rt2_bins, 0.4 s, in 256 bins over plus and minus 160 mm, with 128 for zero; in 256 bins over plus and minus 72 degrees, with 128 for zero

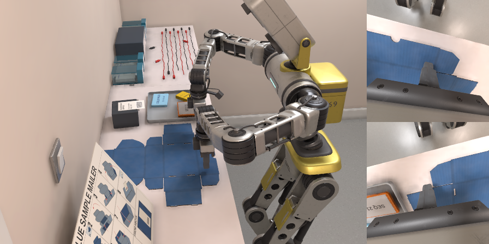R 362 -160 931, 0 0 -100, 1 100 0, 0. L 363 103 912, 0 0 -100, 1 100 0, 0. Base. Camera 485 1296 1823, -3 -85 -52, -100 6 -4

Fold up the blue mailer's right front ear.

0 127 126 98 128 128 128 255 128 128 110 128 128 128 255 128 128 128
